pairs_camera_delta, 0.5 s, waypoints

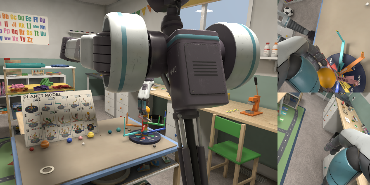R 272 -121 1587, -4 98 20, -29 -20 93, 119, tips 21 -14 152, 30 130 154, 6 130 155. L 41 98 1215, 13 85 51, 26 -53 81, 58, tips 21 -19 153, 34 -98 155, 9 -97 155. Camera 536, 3 -98 -20

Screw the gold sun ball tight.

R: position x=+0 y=+0 z=+0 thumb thumb_x=+0 thumb_y=+0 thumb_z=+0 index index_x=+0 index_y=+0 index_z=+0 middle middle_x=+0 middle_y=+0 middle_z=+0 | L: position x=+5 y=+0 z=-1 rotation rx=+1.9 ry=-50.9 rz=-9.8 grip=-1 thumb thumb_x=+0 thumb_y=+0 thumb_z=+0 index index_x=+0 index_y=+1 index_z=+0 middle middle_x=+0 middle_y=+0 middle_z=+0
